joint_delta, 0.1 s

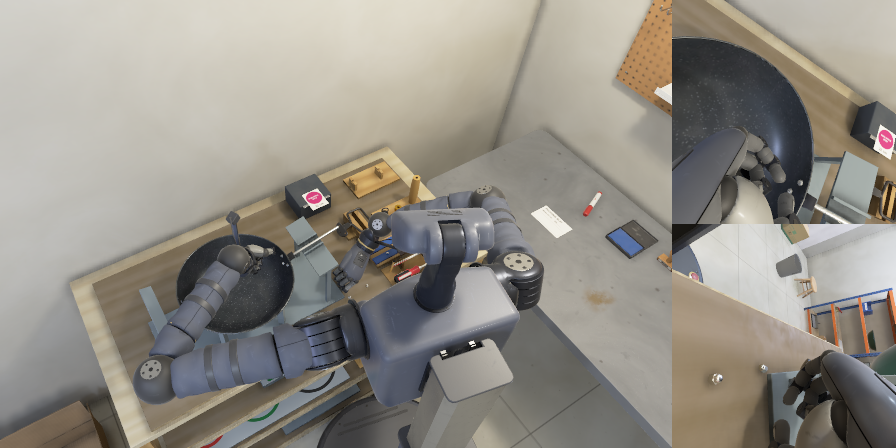R joints 72 24 -107 87 -54 41 56, 436 41 38, 26 45 -86, -85 53 2, 7, tips 17 31 106, 18 63 108, 6 43 74, -10 40 66, -22 39 59. L joints 32 84 -36 132 74 -55 124, 454 248 257, 23 -81 -54, -53 -57 63, 4, tips 18 -33 106, 18 -61 107, 7 -43 74, -10 -40 66, -21 -39 60. Torso joints 731. Base. Camera -417 386 1478, 58 -22 -78, -33 -94 2

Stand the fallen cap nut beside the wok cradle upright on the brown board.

R503507483550476503486501t500500500i500500499m500500500r500500499l500500499 L500500500500500500500501t500500500i500500500m500500499r500500499l500500500 B500500500
